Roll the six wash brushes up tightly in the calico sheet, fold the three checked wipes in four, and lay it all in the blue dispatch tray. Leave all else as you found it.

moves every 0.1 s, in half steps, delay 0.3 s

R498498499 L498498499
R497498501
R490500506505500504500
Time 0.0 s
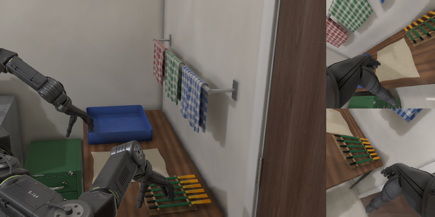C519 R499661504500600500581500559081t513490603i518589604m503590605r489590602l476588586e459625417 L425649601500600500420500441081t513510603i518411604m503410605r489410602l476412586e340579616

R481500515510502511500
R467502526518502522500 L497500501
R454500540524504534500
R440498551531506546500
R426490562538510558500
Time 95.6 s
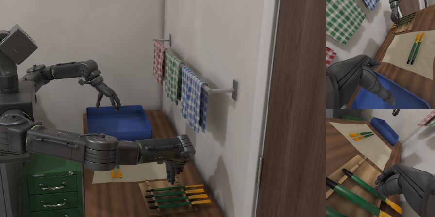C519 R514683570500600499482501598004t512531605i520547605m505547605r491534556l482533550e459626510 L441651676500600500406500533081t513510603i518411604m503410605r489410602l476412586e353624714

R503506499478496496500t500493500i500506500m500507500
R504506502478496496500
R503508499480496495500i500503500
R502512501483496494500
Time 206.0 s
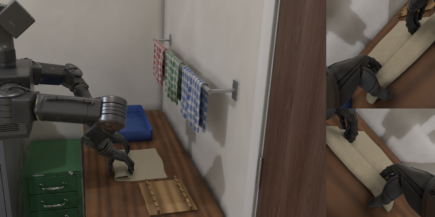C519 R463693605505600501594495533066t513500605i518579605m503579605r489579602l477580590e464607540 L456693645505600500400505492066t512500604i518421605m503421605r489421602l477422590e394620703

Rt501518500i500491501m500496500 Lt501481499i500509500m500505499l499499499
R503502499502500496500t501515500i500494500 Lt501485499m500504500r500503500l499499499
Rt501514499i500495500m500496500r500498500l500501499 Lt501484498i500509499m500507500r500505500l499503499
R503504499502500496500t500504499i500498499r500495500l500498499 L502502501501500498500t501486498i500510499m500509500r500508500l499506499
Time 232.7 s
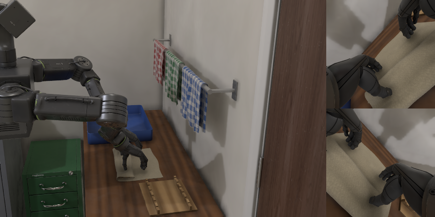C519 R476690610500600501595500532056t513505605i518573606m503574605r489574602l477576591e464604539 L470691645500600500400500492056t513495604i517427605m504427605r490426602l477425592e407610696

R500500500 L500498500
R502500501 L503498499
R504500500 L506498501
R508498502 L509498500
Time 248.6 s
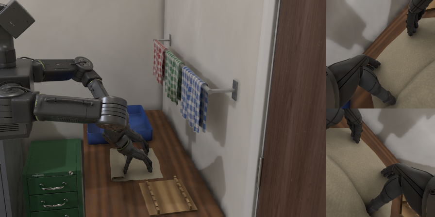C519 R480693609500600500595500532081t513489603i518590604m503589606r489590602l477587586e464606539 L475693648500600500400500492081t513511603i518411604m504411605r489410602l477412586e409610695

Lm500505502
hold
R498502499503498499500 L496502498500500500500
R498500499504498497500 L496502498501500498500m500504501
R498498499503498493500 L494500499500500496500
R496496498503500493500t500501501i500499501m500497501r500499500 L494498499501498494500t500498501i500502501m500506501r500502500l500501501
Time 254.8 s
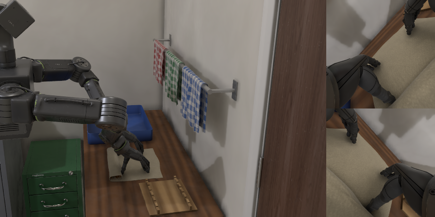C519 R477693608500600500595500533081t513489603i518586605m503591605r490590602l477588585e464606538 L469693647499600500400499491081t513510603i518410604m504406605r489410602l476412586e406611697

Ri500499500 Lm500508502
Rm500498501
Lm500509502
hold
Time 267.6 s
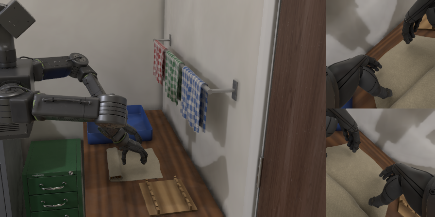C519 R475683610498599511595499532062t513502605i518576605m503576605r490577602l477578590e464602532 L469684644502599488400501492061t512497604i518424605m503424605r489423602l477422590e402607701

R450502489t500499500i500501500m500501500 L448502488501500494500
R448504488503500495500t500499500i500501500m500501500r500501500l500501500 L448504488501500494500t500501500i500499500l500499500
R450506489503500495500 L451506487501500494500
R454510489l500501500 L454510489l500499500
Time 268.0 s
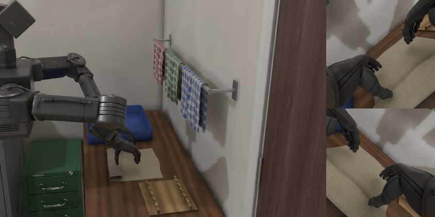C519 R468683609501599512595495532064t512501605i518577605m503577605r490578602l477578590e464603532 L462683642505599489400504492064t512499605i518423605m503423605r489422602l477422590e398608703

R464514492500500496500 L464514492502500496500
R474516494 L476516495
R484520497e498516513 L487520496501500498500
R493522497501500498500e499510511 L493522497
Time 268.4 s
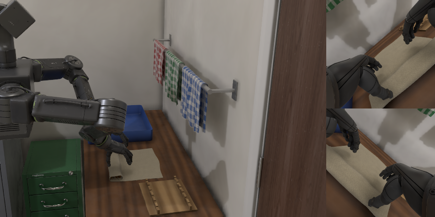C519 R460684607504599514594492532066t512500605i518578606m503578605r490579602l477579590e464606533 L454684641509599489401508492065t512500604i518422605m503422605r489421602l477421590e394611705

R496522498501500498500e498514508 L496522498501500498500
R498522499e497518505 L496522498501500498500
R498520499501500498500e498516504 L498520499
R499518497t500502500i500498500m500498500r500498500l500498501 L499518497501500498500t500498500i500502500m500502500r500502500l500502501
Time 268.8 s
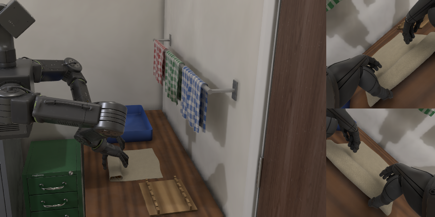C519 R457687606505599513594491532066t512500605i518578606m503578605r490579602l477580590e463609534 L451687640510599489401509492066t512500604i518422605m503422605r489421602l477420590e393614705

R499514497502500496500t500504500i500499500m500499500 L499512497500500496500t500496500i500503500
R499508497500500496500t500509500i500496500m500497500r500496500l500497501 L498508499t500498500m500502500
R498504499501500494500t500503500m500496500 L498504499500500496500t500498500r500503500l500502501
Rt500503500i500498500m500498500r500495500l500496501 L496502498502500496500t500493500i500504500m500503500r500505500l500504501e503500499
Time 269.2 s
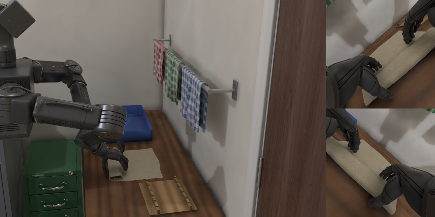C519 R457691607506599514594490532065t512501605i518578606m503578605r490578602l477579590e463612535 L451691640511599490401510492065t512500604i518422605m503422605r489422602l477421590e393616704

R498500499503500495500i500499500m500498500r500499500 L496498498503500495500t500495500m500505500r500504500e503500499
Rt500504500i500496500m500495500r500496500l500495500 L498498499503500495500m500502500r500505500l500505500
R498498499501500494500t500503500r500496500l500497500 L498498499501500494500t500499500i500502500m500502500r500502500l500502500
Rt500504500i500496500m500495500r500495500l500496500 L498498499501500494500t500496500i500505500m500505500r500505500l500504500
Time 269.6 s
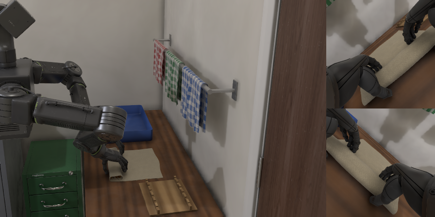C519 R457692606509599514594487532056t513506605i518574605m504574605r490574602l477575591e463613536 L451692640513599490401512492058t512495605i518426605m503424605r489425602l477424592e393618704

R496498498501500494500t500503500i500496500m500496500r500496500 Lt500496500i500505500
Rt500504500i500495500m500495500r500495500l500496500 L498498499501500494500t500496500i500505500m500505500r500505500l500505500
R497498496503500495500t500504500i500495500m500496500l500497500 Lt500496500i500505500m500505500r500504500
Rt500502500i500499500m500499500r500495500l500496500 L499498497502500496500t500496500i500505500m500505500r500504500l500503500
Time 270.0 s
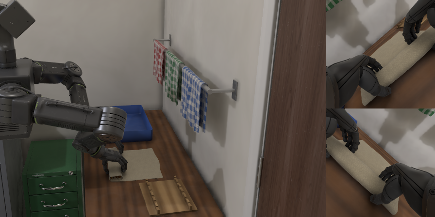C519 R457692607511598515593484532048t513510605i517570605m504569605r490569602l477570592e463614536 L451692640516598491401515492050t512491605i518430605m503429605r489430602l477429592e393618704

R498500499500500496500t500508499i500496499m500498499r500496500l500496500 L499500497502500496500t500496500m500504500
R498500499t501513498i500493499m500497499 Lt500495500i500499500m500504500r500503500l500502500
Rt501515497i500492499m500496499r500498500l500498500 Lt500499500i500501500m500501500r500503500l500503500
R498500499501500498500t501513498i500492499m500496500r500497500l500497500 L498500499501500498500t500493499i500504499m500502499r500504500l500504500
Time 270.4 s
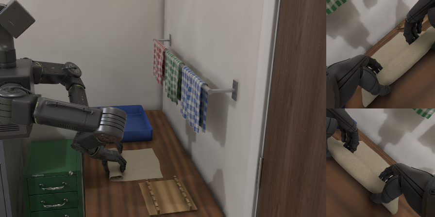C519 R457692606514598516593482532042t513512605i518567606m504565605r490564602l477566592e463615536 L451692640519598491402518492042t513489605i518434605m503435605r489436602l477434592e392619704

Rt500509498i500492499m500495500r500496500l500496500 Lt501490498i499506499m500503499
Rt500506499i500494499m500495500r500496500l500496500e502492505 Lt501489499i499506500m500503500r500503500l500503500
Rt500500501i500496500m500497500r500496500l500496500 Lt501491499i500506500m500504500r500503500l500503500
Ri500497500r500497500l500497500 L498498499501500498500t500491499i500507499m500504500r500503500l500503500
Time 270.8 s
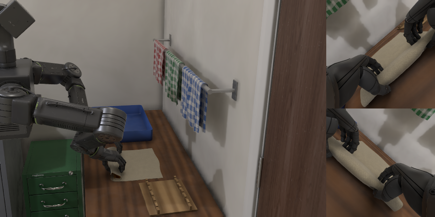C519 R457692606515598515593480532024t513525603i518561605m504562604r490560602l477562592e463615537 L451692640520598492402519492039t512488605i518436605m503436605r489439602l477438592e392619704

R499500497501500498500t500501500i500497500m500498500r500497500l500497500e501490512 Lt500491498i500508498m500505499r500504500l500504500
R499500497i500496500m500497500r500497500 Lt500492498i500508498m500505499r500504500l500504500
Rl500498500 L498500499t500492498i500507499
Rt500503499 Lt500498500i500504500m500502500r500504499
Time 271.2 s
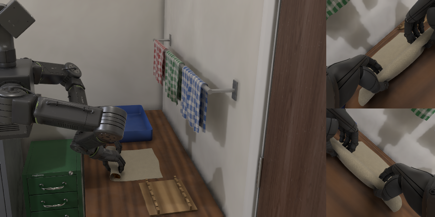C519 R457692607516597516593480532021t513525603i518558605m504558605r490556602l477557592e463614538 L451692640520598492402520492024t513477603i518441605m503441605r489443603l477441592e392619704

Rt500504499r500497499l500498500 Ll500502500
Rt500503500 Lm500502500r500504499
Rt499501501i500498500 Li500504500m500503500
Rt499500500 Lt500496499r501504499l501501500
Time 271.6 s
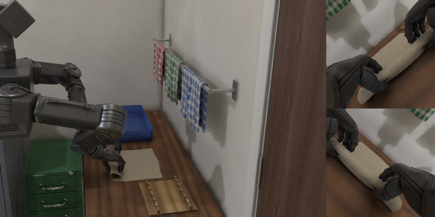C519 R457691606517597516592479532020t513525603i518557605m504557605r490555603l477555592e463613539 L451691640521597492402520492020t513476603i518443605m503443604r489444603l476445592e392620704

Rr500497500l500499500
Rm500498500 Lt500498500r500505500l500502500
Lt499499500
Rt500501500r500497499 Lt499500500i500502499
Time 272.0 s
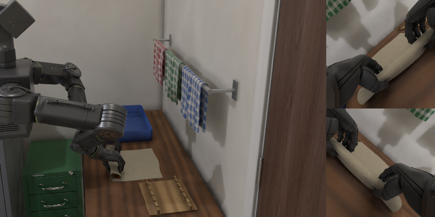C519 R457691606517597516592479532021t513524604i518557605m504557605r490554603l477553592e463613539 L451691640521597492402521492020t513477604i518444605m503444605r489445603l477447592e392620704

Ri500499500
R498502499499500502500 Lt499499500i500501500m500501500
R498500499498500504500t499501500 L498502499498500504500t499499500
R500500500497500510500m500499500 L500502500497500510500t500495500i500503500m500502500r501504498
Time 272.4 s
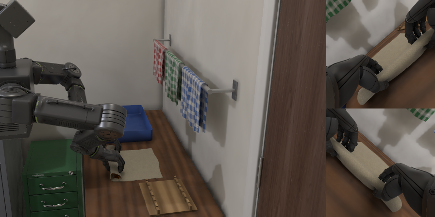C519 R457691606517597516592479532021t513523604i518557605m504556605r490553603l477552592e463613539 L451691640521597492402521492021t513478604i518445605m503445605r489447603l477449592e392619704

R502498501497500516500t499500500r500500499l500503500 L503500499497498516500t500495500
R504498500496502522500t499501500r500503499l500506500 L504498500496498522500t500491498i500505498m500503499
R506496501493500528500i500498500r500504499l500505500e504468487 L506496501494498526500t500493498i499505499r500503499l500501500
R509496500494500531500t500503499r500499500l500499500 L506496501494500531500t500492498r500502499
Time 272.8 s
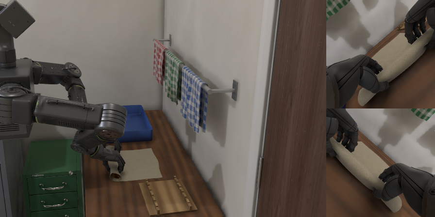C519 R457691606515598515593481532022t513522604i518557606m504556605r489553603l477552592e463612539 L451691640520598492402519492022t513479604i518444605m503445605r489447603l477449592e392619704

R508494502493500532500t501509498i499494499m500497499r500495500l500495500 L506494501493500532500m500502500e528458492
R508494502493500532500l500495500 L508494502493500532500
R508494502492500534500m500497499r500496500 L509494500493500532500
R509496500493500532500t500506499 L509496500493500532500t500495499i500504499l500501500
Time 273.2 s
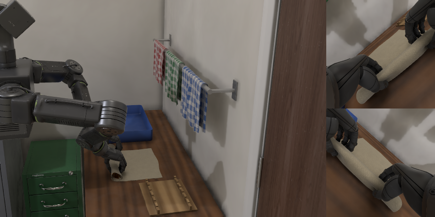C519 R458691607501599512594495532023t513521604i518557606m504557606r489556602l477557592e464608536 L452691640506599489401505491017t513476604i517447605m503447604r489448602l476449592e395615704

R509496500493500532500t500506499i500496499m500498500l500498500 L509496500493500532500t500497500i500503500
R509496500493500532500t500508498i500495498r500498500 L509496500493500532500t500498500i500502500
R508496502495500533500t500506499i500496499m500498500e500476504 L508496502493500532500t500499500l501501500e521480488
R508496502495502533500t500503500i500498500m500499500r500498500l501498500 L508496502493500532500r500499500e533470478
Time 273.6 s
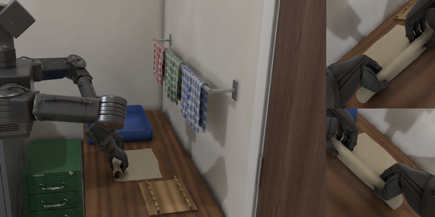C519 R459690607483598508594514532015t513526604i517554605m504554605r489551602l476552592e464604535 L452691641488598485401486492014t513474604i517447605m503448605r489449602l476450592e399609702

R508496502493502532500t500501500 L506496501493500532500m500501500l500501500
R506498501493500532500r500498500 L507496499493500532500t499499500
R508498502493500532500r500498500l500498500 L507498499493500532500t499500500
R508500502493500532500t500501500 L509498500492500534500
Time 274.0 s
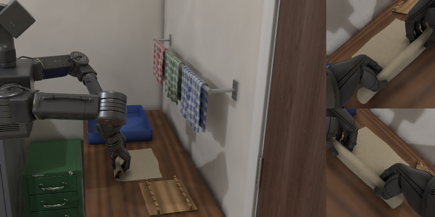C519 R460690607465593505589532531012t513528604i517553605m504552605r489549602l477551592e464600534 L453690641470594481406468492015t513475604i517447606m503448605r489449602l477451592e404605700

R508500502493500532500i500499500 L509500500493500532500
R506500501493500532500t500501500 L507500499493500532500r500499500
R506500501495500533500 L504500500493500532500
R506500501493500532500r500499500 L504500500493500532500i500501500
